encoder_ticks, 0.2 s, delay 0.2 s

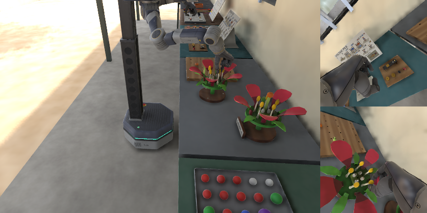R joints 68 74 -55 44 86 -87 -68, 504 -553 1029, -1 -2 -100, 80 61 -2, 3, tips 16 33 124, 16 56 126, 7 45 63, -10 43 56, -22 42 51. L joints -17 101 83 123 -67 -100 -103, 370 369 1112, -1 0 -100, -100 0 1, 11, tips 17 -28 107, 17 -65 108, 6 -43 74, -10 -40 66, -21 -39 59. Torso joints 649. Base. Camera 272 -1591 1519, -8 81 -58, 100 9 -2
2827,2885,1426,2550,3027,1057,1270,3,16,33,124,16,56,126,7,45,63,-10,43,56,-22,42,51,1850,3196,2989,3443,1282,914,878,11,17,-28,107,17,-65,108,6,-43,74,-10,-40,66,-21,-39,59,649,0,0,2048

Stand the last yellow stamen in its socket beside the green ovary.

2822,2885,1425,2537,3026,1056,1259,0,17,45,120,18,45,121,7,45,62,-10,44,55,-21,42,51,1850,3196,2989,3443,1282,914,879,11,17,-28,107,18,-65,108,6,-43,74,-10,-40,66,-21,-39,59,649,0,0,2048
